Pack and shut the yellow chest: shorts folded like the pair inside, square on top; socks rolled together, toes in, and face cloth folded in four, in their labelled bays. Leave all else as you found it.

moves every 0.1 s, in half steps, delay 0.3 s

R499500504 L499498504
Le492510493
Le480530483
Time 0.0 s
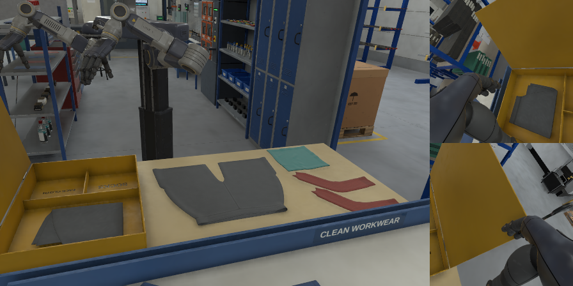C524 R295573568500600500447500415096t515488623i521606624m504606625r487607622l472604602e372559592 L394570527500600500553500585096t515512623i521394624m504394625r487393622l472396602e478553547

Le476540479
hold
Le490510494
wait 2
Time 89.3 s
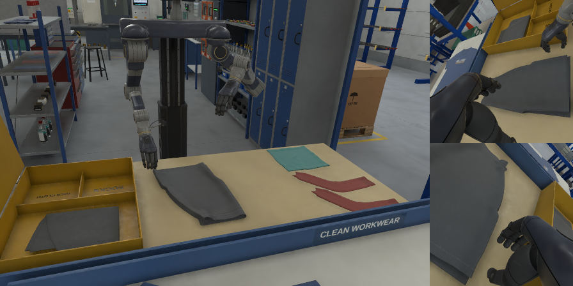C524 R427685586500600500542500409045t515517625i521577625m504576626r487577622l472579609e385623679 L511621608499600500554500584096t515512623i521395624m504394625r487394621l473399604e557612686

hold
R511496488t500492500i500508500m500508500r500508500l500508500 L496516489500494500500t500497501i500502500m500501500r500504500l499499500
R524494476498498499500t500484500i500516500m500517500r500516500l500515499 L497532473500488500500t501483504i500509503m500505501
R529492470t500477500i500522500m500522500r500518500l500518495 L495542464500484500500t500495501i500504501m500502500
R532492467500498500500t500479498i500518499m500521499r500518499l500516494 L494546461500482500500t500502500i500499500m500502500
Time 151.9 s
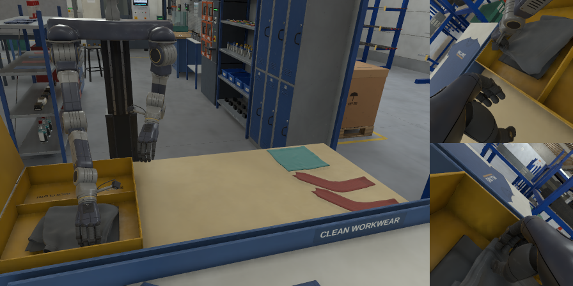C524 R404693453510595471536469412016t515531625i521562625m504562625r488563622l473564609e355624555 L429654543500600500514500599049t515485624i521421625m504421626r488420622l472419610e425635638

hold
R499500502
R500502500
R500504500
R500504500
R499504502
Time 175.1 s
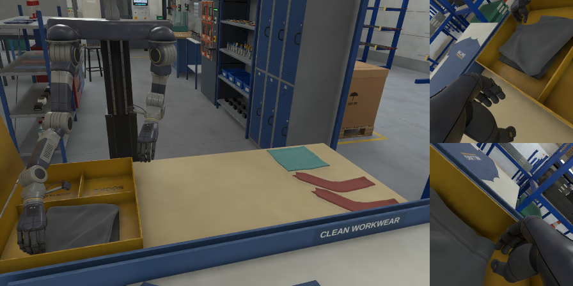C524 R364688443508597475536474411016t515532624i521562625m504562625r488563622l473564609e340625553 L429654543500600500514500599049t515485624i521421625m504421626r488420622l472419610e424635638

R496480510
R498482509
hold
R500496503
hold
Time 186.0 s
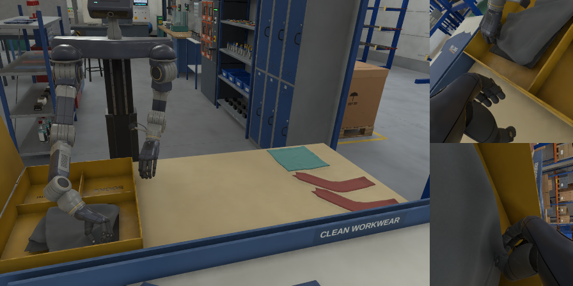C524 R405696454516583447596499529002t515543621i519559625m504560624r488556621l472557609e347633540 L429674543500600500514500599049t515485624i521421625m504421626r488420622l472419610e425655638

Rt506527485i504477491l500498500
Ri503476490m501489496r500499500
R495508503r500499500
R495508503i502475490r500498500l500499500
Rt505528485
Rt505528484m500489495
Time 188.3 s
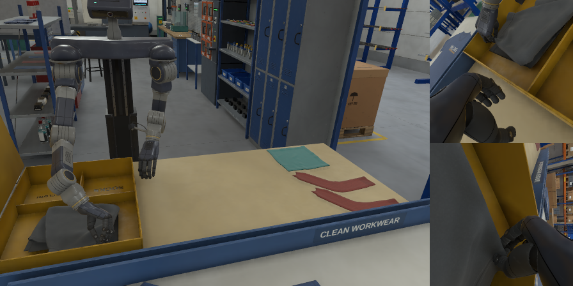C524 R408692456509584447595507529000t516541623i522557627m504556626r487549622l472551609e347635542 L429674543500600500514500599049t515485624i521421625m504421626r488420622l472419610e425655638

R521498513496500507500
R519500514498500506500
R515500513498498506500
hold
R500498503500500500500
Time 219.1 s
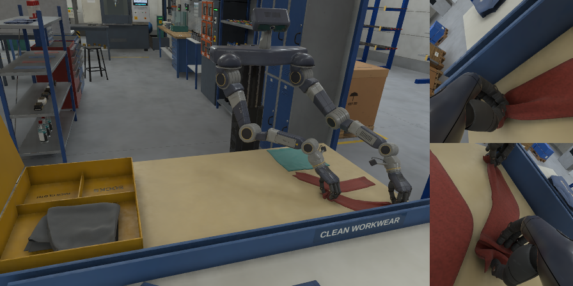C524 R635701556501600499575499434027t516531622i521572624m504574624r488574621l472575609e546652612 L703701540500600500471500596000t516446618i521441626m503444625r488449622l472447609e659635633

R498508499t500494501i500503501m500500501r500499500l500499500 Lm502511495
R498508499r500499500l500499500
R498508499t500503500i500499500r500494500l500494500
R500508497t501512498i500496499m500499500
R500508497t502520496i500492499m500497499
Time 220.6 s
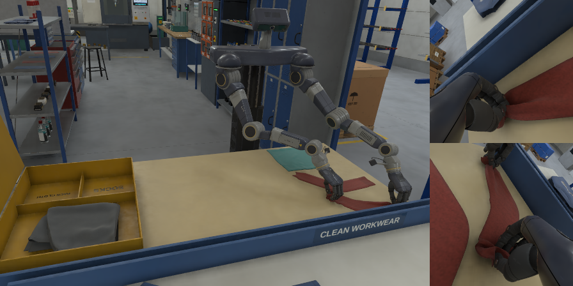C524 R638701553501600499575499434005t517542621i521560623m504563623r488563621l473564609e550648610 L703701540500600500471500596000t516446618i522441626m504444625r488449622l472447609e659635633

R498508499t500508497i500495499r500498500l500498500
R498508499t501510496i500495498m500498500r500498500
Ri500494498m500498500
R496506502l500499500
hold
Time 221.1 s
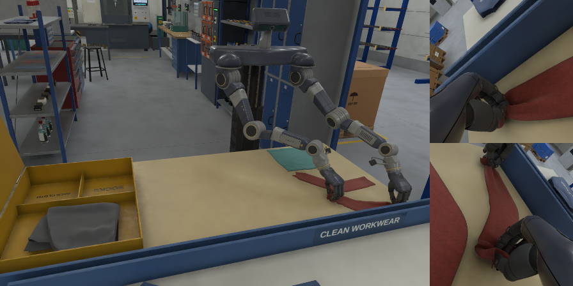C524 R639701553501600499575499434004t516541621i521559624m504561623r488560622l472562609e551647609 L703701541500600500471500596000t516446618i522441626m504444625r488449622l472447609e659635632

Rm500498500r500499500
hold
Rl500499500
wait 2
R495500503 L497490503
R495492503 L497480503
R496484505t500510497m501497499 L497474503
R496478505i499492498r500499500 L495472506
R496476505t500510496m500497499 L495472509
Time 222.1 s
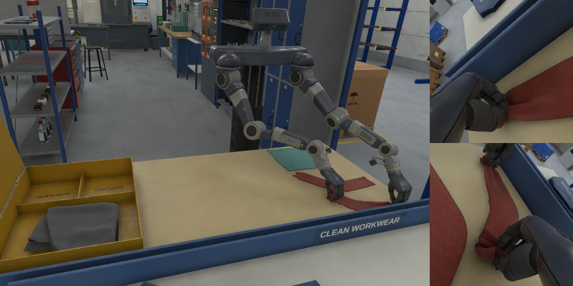C524 R639701553500600499575499434004t517542621i521560624m504561624r488558621l472560609e551647610 L703699541500600500471500596000t516446618i522441626m504444625r488449622l472447609e660636633

R496474505t500511496r500499500l500499500 L495470509
R498474506i500491497m500497499r500499500 L495468509
R496472507l500499500 L495466512500498500500
R495470509502498501500m500496499r500499500l500499500 L494464513
R494468510t501512495i500490497 L493462518500496500500
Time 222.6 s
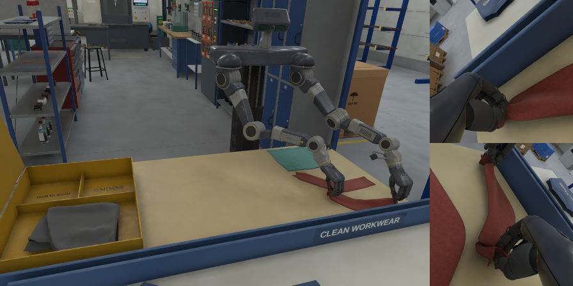C524 R638695554500600500575499434003t516542622i520560625m504560624r488557621l472559609e550648610 L702692542500600500471500596000t516446618i522441626m504444625r488449622l472447609e661638637

R492466512500498500500 L491466519
R490468515500498500500 L492472522500498500500
R490474518502498501500r500499500l500499500 L490482523500498500500
R490480521502498501500 L489492525500496500500
R490488521500496500500i499490497 L490498526
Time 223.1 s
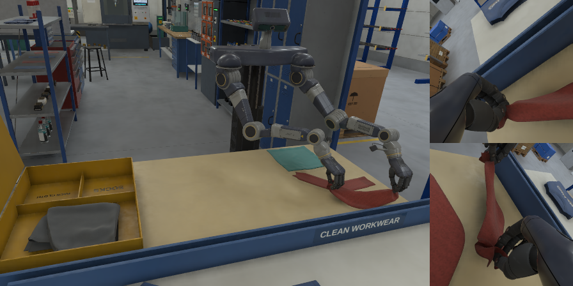C524 R637687556500600500576500435003t517542622i521560625m504560625r488556621l472558609e549648610 L701683546500600500469500595000t516446618i522441626m504444625r488449622l472447609e661641642

R490494521500496500500 L490498526500498500500
R489496522m501496499 L491498529
R489498525500498500500t500513495 L489498531500498500500
R489498525500496500500 L490498533500496500500
R488500526i500489496m500496498r500499500 L490500533
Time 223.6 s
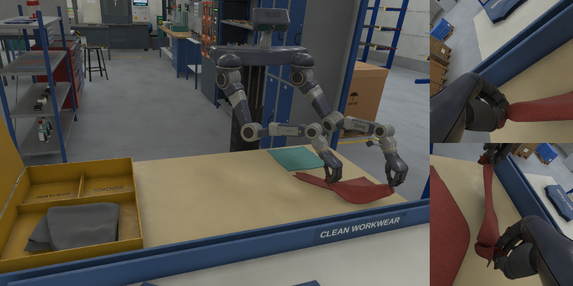C524 R635683561499600500578501437003t517542622i521559625m504560624r488555622l472557609e547651612 L699682553500600499466501594000t516446618i522441626m504444625r488449622l472447609e659646648

R488500526500496500500l500499500 L491500535502498501500t504478487
R489500528 L490500536502498501500l500501500
R489498528500498500500t500514494 L490500536500496500500r500501500
R488500529502496501500 L490500536t504479486e490516526
R488500529 L491500535e490514526
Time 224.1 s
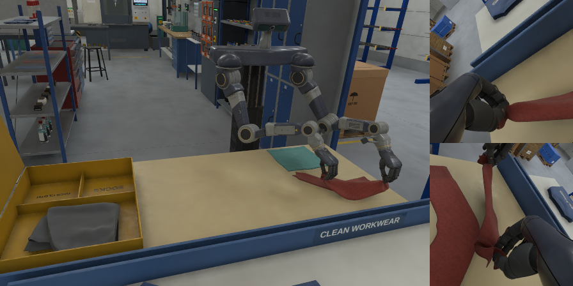C524 R633684568499600500580501440003t517542622i521559625m504559625r488555622l472557609e543654615 L697682561500600500464500593000t516446619i522441626m504444625r488449622l472447609e656652655

R488500529501498498500 L491502535500498500500e487514524
R488500529 L491502535
R488500526500498500500 L491500535501498498500
R489500525500496500500 L491500535501498498500
R489502525 L492502533500498500500
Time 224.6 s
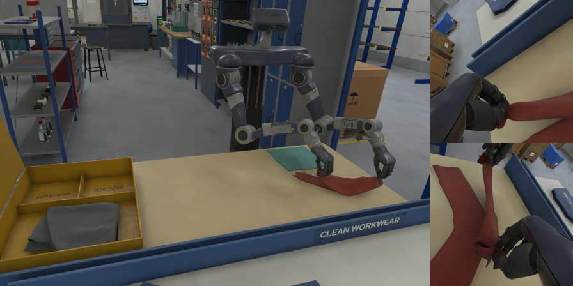C524 R630684576499600501581501442003t517542622i521559625m504559625r488554622l472556609e540658619 L695683571500600499462501592000t516446619i522440627m504444626r488450622l472448609e652656662

R489502525500498500500 L492502530
R492500522 L493500526500498500500
R494500513 L494500516
hold
hold
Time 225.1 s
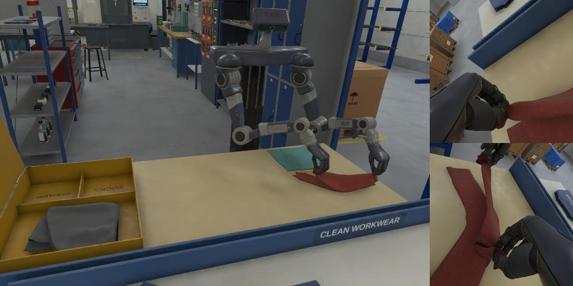C524 R628684583499600501582501443003t517542622i521559625m504559625r488554622l472556609e537660622 L694684580500600499460501592000t516446619i522440627m504444626r488450622l472448609e647660667

hold
hold
hold
R496502507 L496502505
R495508512498498499500 L495510509500498500500
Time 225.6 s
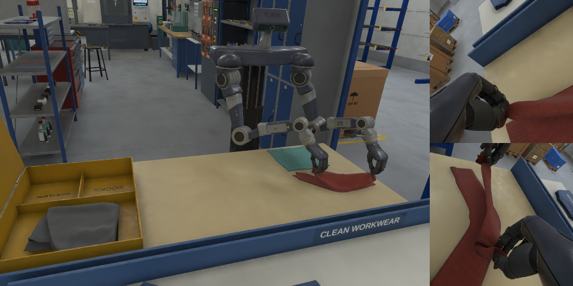C524 R627684583499600501582501443003t517542622i521559625m504559625r488554622l472556609e537660622 L693684581500600500460501592000t516446619i522440627m504444626r488450622l472448609e647660667

R494514513 L495514512
R494514513 L494516513
R494516513500498500500 L494518513
R494520513 L494518513500498500500
R494520513498498499500 L495520515
R494520513 L495520515501498498500
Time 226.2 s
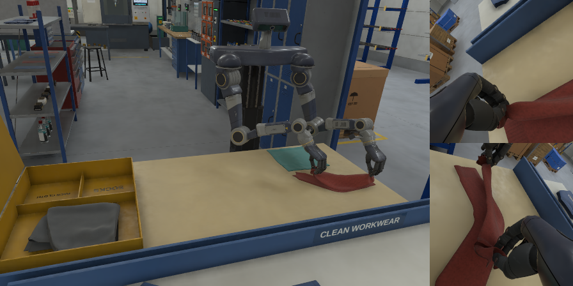C524 R627688586500600500583500444003t517542622i521559625m504559625r488554622l472556609e535661625 L692688583500600500459500591000t516446619i522440627m504444626r488450622l472448609e643662669

R494520513 L494522513
R495520512 L492520512
R495520509 L495520512
R496520507 L496518510500500500500
R496516507 L495516509
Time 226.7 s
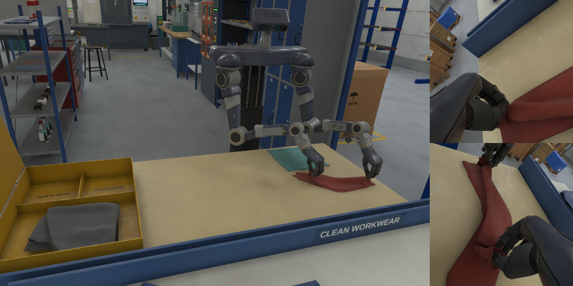C524 R626694589500600500584500445003t517542622i521559625m504559625r488554621l472556609e532663628 L692694587500600500458500591000t516446619i522440627m504444626r488450622l472448609e638664672

R495514506 L495514509
hold
hold
hold
hold
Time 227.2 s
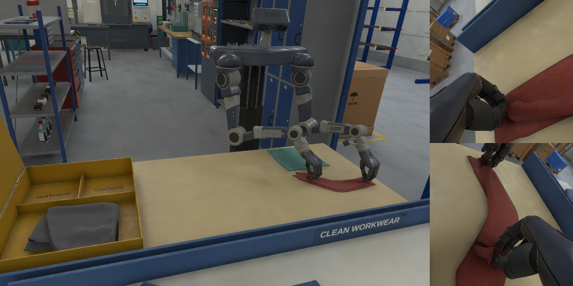C524 R625698591500600500584500445002t517542622i521559625m504559625r488554621l472556609e530664630 L691698589500600500458500591000t516446619i522440627m504444626r488450622l472448609e636665673

R499500502 L497500500
R499502502 L499502502
R499504502 L499504502
R499504502t500513495 Li498525489
R496502502t499508497i499492498m500497499r500502500l500502500 L496500502t502488493i498520492m500508496r500497500l500497500
R493500505t498497500i499499499m500501500r500506500l500506500 L496500502t500505501i499509496m500502498r499493500l500495500
R492498503t498489502i500504500m500505501r500509500l500507500 Lt499521506i500499499m500495500r500489500l500492500
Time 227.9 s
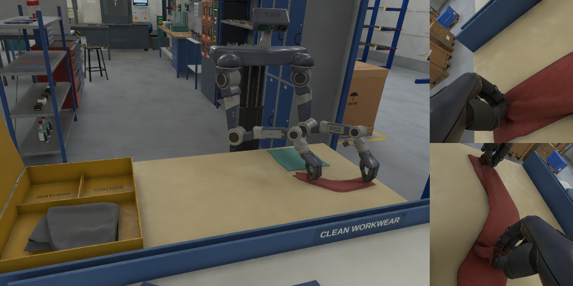C524 R625699591500600500584500445002t517542622i521559625m504559625r488554621l472556609e530664630 L691699589500600500458500591000t516446619i522440627m504444626r488450622l472448609e636665673

R492498503t498489502i500504500m500504501l500507500 Li499501499m501496500r500493500
R493500505t499488501i500507500m500506500r500507500l500507500 L497498503t499525505i499496499m501492500r500492500l499490500
R493500505t500494500i500503500m500503500r500504500 Lt500510501i500497500m500496500r500497500l500494500
R493498505t500495500i500505500m500505500r500505500l500506500 Lt500507500i500494500m500494500r500494500l500492500
R493498505t500497500r500504500 L497498503t500501500m500497500l501496500
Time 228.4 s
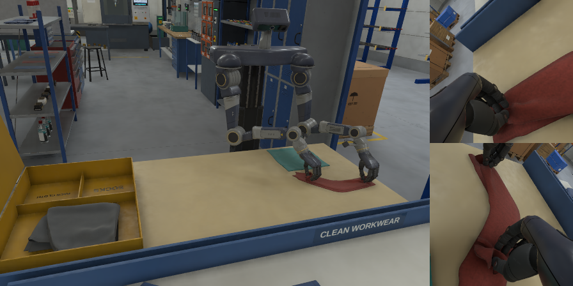C524 R624699592500600500584500445017t515532624i521563625m504563626r488563621l472565609e529664631 L691700589500600500458500591009t515464624i521440626m504440625r488440622l472440609e635665673

R493498505t500495500i500505500m500505500r500505500l500505500 Lt500503500i500494500m500495500r500494500l500495500
R493498505
R493500502t500495500i500504500m500504500r500504500l500504500 Lt500505500i500495500m500495500r500495500l500495500
R493500502i500504500m500504500r500503500l500504500 L497498503t500503500i500497500m500497500r500497500l500497500
R493498505t500495500i500505500m500505500r500504500l500504500 Lt500505500i500495500m500495500r500495500l500495500
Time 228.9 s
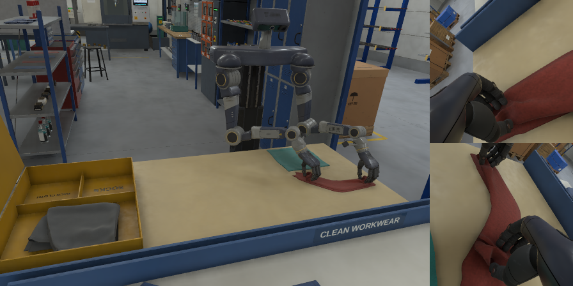C524 R623699593500600500584500445032t515524624i521570625m504570625r488571621l472573609e528665632 L691699589500600500458500591027t515474625i521432625m504432625r488432622l472430609e635665673

R493498505r500504500l500503500 Li500497500m500497500r500497500l500497500
R493500505t500495500i500504500m500504500r500505500l500504500 Lt500505500i500495500m500495500r500495500l500495500
R493500505i500503500m500503500l500504500 L497498503i500497500m500497500r500497500l500497500
R493498505t500496500i500504500m500504500r500504500l500505500 Lt500505500i500495500m500495500r500495500l500495500
R493498505t500497500i500503500m500503500r500503500
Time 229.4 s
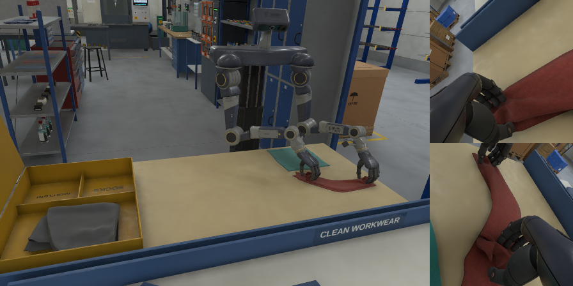C524 R622699593500600500584500445044t515517624i521576625m504577625r488577622l472579609e527665633 L691699590500600500458500591039t515480625i521426625m504426625r487425622l472424609e635665673

R493500505t500495500i500504500m500504500r500504500l500504500 Lr500498500
R493500505i500503500m500503500
R493498505t500495500i500505500m500505500r500505500l501501500 L497498503
R493498505i500503500m500503500r500503500l501502500
R493498505t500496500i500505500m500505500r500505500l501503500
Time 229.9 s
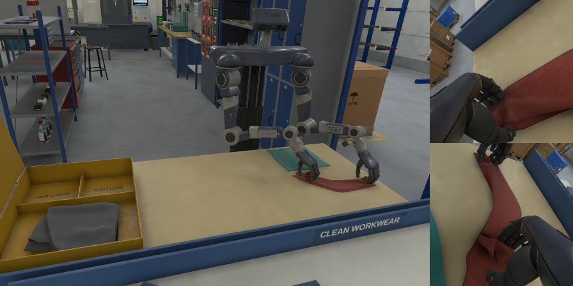C524 R620700594500600500584500445056t515511624i521582625m504582625r487583622l472586609e526665634 L690699590500600500458500591049t514485625i521421625m504421625r487420622l472418609e635665674

R493500502i500503500m500503500r500503500l500504499 L496498502
R493500502t501495500i500505500m500505500r500505500l500504499
R493498505
Rl499503499 L499498502
Rt500499500
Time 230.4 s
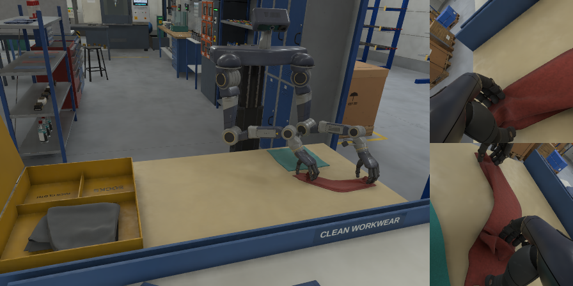C524 R619700595500600500584500445068t514506624i521588625m504588625r487589622l473590609e525666635 L690699590500600500458500591050t515486625i521421625m504420625r487420622l472418609e634665674

hold
hold
L499494502
R497488500 L497476503
R497476500 L497454503
R499468502 L497444500500504500500
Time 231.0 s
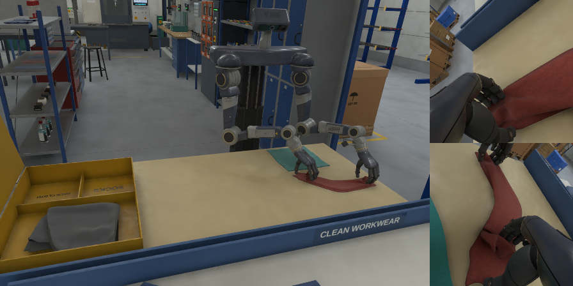C524 R618699596500600500584500445074t515502624i521591625m504591625r487592622l472593608e524666635 L690699590500600500458500591050t515486625i521421625m504420625r487420622l472418609e634665674

R499464502 L496442502500510500500
R499460502 L496442507500518500500
R496458502 L493444515500524500500
R495458503 L489448522500526500500e529490507
R492458503 L488452529500526500500
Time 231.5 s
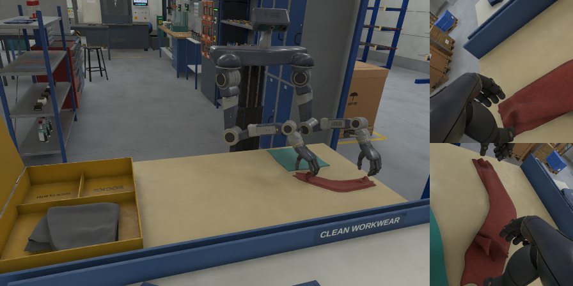C524 R618691595500600500584500445074t515502624i521591625m504591625r487592622l472593608e526665633 L690685591500600500465500594050t515486625i521421625m504420625r487420622l472418609e639664672

R489462506 L487460534499526502500
R488466508 L483468535500524503500
R486468507 L484476534502520501500
R488474505 L487484531500518500500
R492486503 L491492519500510500500
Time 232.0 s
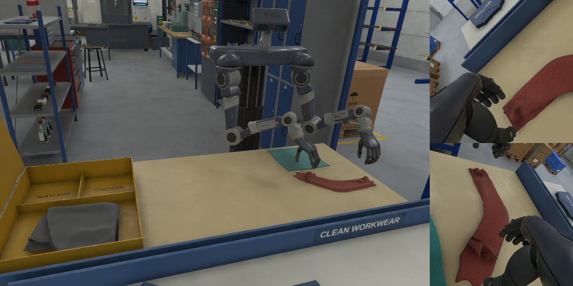C524 R617681597500600500584500445074t515502624i521591625m504591625r487592622l472593608e528665631 L687674599500600500488500599050t515486625i521421625m504420625r487420622l472418609e644662674

R497494503
R499498502
hold
hold
hold
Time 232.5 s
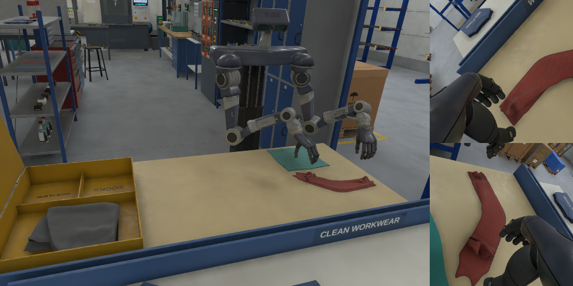C524 R615677597500600500584500445074t515502624i521591625m504591625r487592622l472593608e528664631 L685672603500600500497500600050t515486625i521421625m504420625r487420622l472418609e644662675

R512502495500500503500t500509500i500491500m500492500r500492500l500492501 L486502485500502500500t500491500i500508500m500508500r500509500l500507500
R529504488502500504500t500513500i500487500m500488500r500488500l500489501 L475508468500504500500t500487500i500512500m500512500r500512500l500511500
R537508482503500505500t500512500i500488500m500488500r500488500l500488500 L470516458500504500500t500488500i500512500m500512500r500512500l500511500
R538512480503502505500t500511500i500488500m500488500r500488500l500488500 L468520454500504500500t501496499i500502500m500501500r500505500
R539516483503502505500t500510500i500488500m500488500r500488500l500487500 L464524453498506499500t502484496i500508498m500504499r500504500l500506500
R537520485505500507500t500509500i500488500m500488500r500488500l500487500 L461528456498506499500t500498500i500502500m500502500r500503500
